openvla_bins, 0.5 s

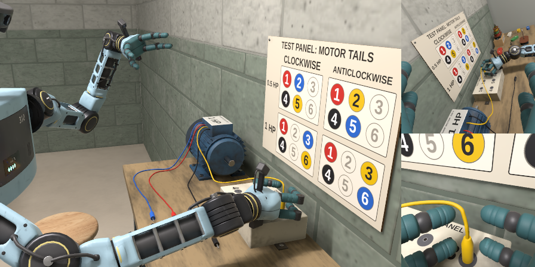R 202 140 848, 73 -8 68, 67 23 -70, 20, tips 19 -18 109, 19 18 109, -19 18 109, -19 -19 109. L -153 -253 1117, 65 30 -70, -71 57 -41, 112, tips 19 66 131, 19 -66 131, -19 -66 131, -19 66 131. Base. Camera 1308, 0 -95 -30

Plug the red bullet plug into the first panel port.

94 123 112 106 109 127 45 128 128 128 128 128 128 128 128 128 128 128 128 128 128 128 128 128 128 255 128 128 128 128 128 128 128 128 128 128 128 128 128 128 128
